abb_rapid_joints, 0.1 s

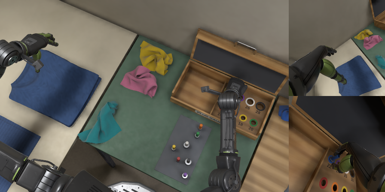R joints 66 18 -53 52 33 -60 27, 718 -198 909, 9 -7 -99, 100 0 9, 29, tips 15 26 124, 23 68 125, 7 74 126, -10 40 66, -21 39 59. L joints 3 109 24 97 104 -77 15, 419 450 1226, 0 0 -100, -100 -1 0, 96, tips 15 12 123, 21 -106 124, 4 -106 125, -13 -107 122, -28 -104 102. Torso joints 432. Base. Camera 84 -174 2371, 29 19 -94, 45 -89 -4
T_ROB_R: MoveAbsJ [65.6,18.5,-53.0,52.1,32.6,-59.6,27.4], vmax, fine, tool0;
T_ROB_R: g_MoveTo 29.1;
T_ROB_R: Set_thumb [15.1,26.5,124.3];
T_ROB_R: Set_index [23.5,67.7,125.3];
T_ROB_R: Set_middle [6.9,73.6,125.7];
T_ROB_R: Set_ring [-9.7,40.2,66.2];
T_ROB_R: Set_little [-21.1,39.5,59.1];
T_ROB_L: MoveAbsJ [3.0,108.9,23.8,97.1,104.2,-76.9,15.2], vmax, fine, tool0;
T_ROB_L: g_MoveTo 96.0;
T_ROB_L: Set_thumb [15.0,12.0,123.1];
T_ROB_L: Set_index [21.1,-105.6,124.2];
T_ROB_L: Set_middle [4.0,-106.2,125.3];
T_ROB_L: Set_ring [-12.6,-106.9,121.5];
T_ROB_L: Set_little [-28.2,-104.4,102.2];
Set_torso [431.8];
Set_base [0.0,0.0,0.0];

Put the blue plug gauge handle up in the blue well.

T_ROB_R: MoveAbsJ [66.2,18.0,-52.9,51.2,33.3,-59.5,26.2], vmax, fine, tool0;
T_ROB_R: g_MoveTo 37.3;
T_ROB_R: Set_thumb [15.1,23.5,124.3];
T_ROB_R: Set_index [23.5,69.7,125.2];
T_ROB_R: Set_middle [7.9,86.6,126.7];
T_ROB_R: Set_little [-20.9,39.5,59.3];
T_ROB_L: MoveAbsJ [2.8,109.0,23.8,96.9,104.3,-76.8,15.1], vmax, fine, tool0;
Set_base [-0.1,0.0,0.0];
